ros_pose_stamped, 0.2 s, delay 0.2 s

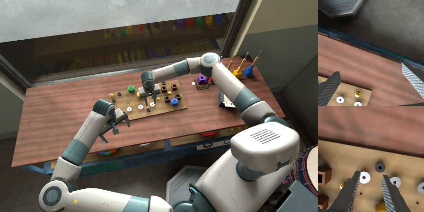R 678 -65 96, 0 -1 -100, 41 91 -1, 44. L 570 236 252, 0 0 -100, 0 100 0, 128. Base. Camera 143 285 1176, 39 -30 -87, -63 -77 -1
right_pose: {position: {x: 0.6785, y: -0.0647, z: 0.0959}, orientation: {x: 0.210, y: 0.978, z: -0.004, w: 0.000}}
right_gripper: {position: 0.0445}
left_pose: {position: {x: 0.5701, y: 0.2357, z: 0.2523}, orientation: {x: 0.000, y: -1.000, z: 0.000, w: 0.001}}
left_gripper: {position: 0.1280}
base: {forward: 0.0000, left: 0.0000, turn_left: 0.000}

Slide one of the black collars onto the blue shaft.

right_pose: {position: {x: 0.6785, y: -0.0370, z: 0.0747}, orientation: {x: 0.220, y: 0.976, z: 0.001, w: 0.000}}
left_pose: {position: {x: 0.5701, y: 0.2358, z: 0.2523}, orientation: {x: 0.000, y: -1.000, z: -0.001, w: 0.001}}
base: {forward: 0.0000, left: 0.0001, turn_left: 0.000}
